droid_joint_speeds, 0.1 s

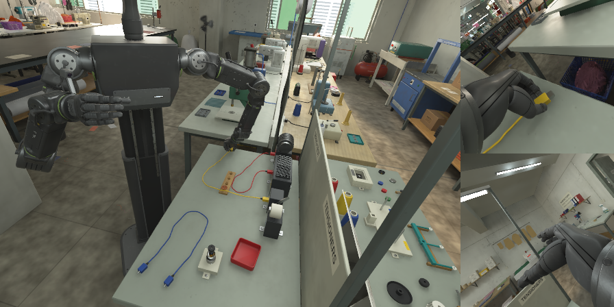R joints 19 27 -8 137 49 -40 76, 465 -77 594, 21 98 2, 92 -20 33, 81, tips 13 -10 103, 18 89 104, 3 90 105, -11 90 102, -24 88 86. L joints 16 76 -121 85 -87 24 31, -94 501 27, -8 18 -98, 92 39 0, 14, tips 13 -26 104, 17 -52 105, 3 -52 105, -10 -46 103, -24 -47 92. Torso joints 901. Base. Camera 1001 -85 798, -74 39 -54, 42 90 8

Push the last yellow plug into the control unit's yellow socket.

[0.00, 0.00, 0.00, 0.00, 0.00, 0.00, 0.00, 0.00, 0.000, 0.000, 0.000, 0.000, 0.000, 0.000, 0.000, 0.000, 0.000, 0.000, 0.000, 0.000, 0.000, 0.000, 0.000, 0.46, 0.39, 0.19, 1.00, -1.60, 1.21, 1.27, 1.00, 0.000, 0.030, 0.010, 0.000, -0.020, 0.000, 0.000, -0.010, 0.000, 0.000, 0.000, 0.000, 0.000, 0.000, 0.000, 0.000, 0.000, 0.000, 0.00]
